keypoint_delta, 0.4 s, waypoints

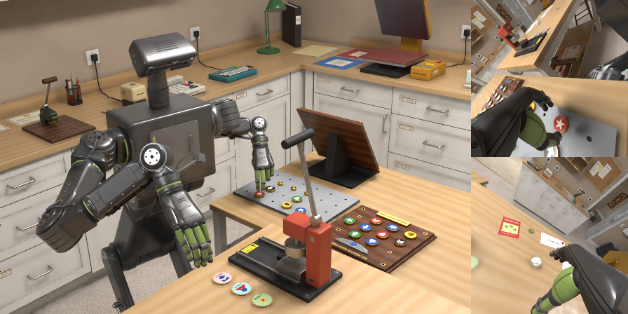R -123 708 1107, 0 100 0, 59 0 -80, 96, tips 15 -12 123, 21 106 124, 4 106 125, -13 107 122, -28 104 102. L 53 956 1921, 0 100 0, -10 0 99, 51, tips 15 -14 124, 24 -80 126, 6 -80 125, -10 -40 66, -21 -39 59. Base. Camera 1822, -2 40 92, 100 4 0

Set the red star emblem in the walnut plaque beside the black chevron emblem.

R500500500t500500500 L502541502501500495500500504t500500500i500499500m500500500r500500500l500500499
